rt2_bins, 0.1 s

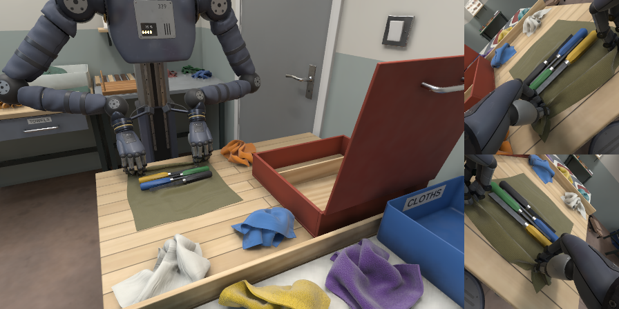R 297 -136 816, -1 0 -100, 98 18 -1, 0, tips 17 43 126, 22 55 127, 7 51 126, -13 47 121, -28 49 109. L 299 59 815, -1 -1 -100, -99 17 1, 0, tips 20 -47 124, 18 -59 126, 6 -45 124, -13 -46 121, -27 -49 109. Base. Camera 1165 -195 1304, -81 37 -46, 41 91 1

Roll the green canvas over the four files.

0 129 128 130 128 130 128 255 128 128 128 128 128 128 128 128 128 128 128 128 128 128 128 129 128 130 129 130 128 254 128 128 128 128 128 128 128 128 128 128 128 128 128 128 128 128 128 128
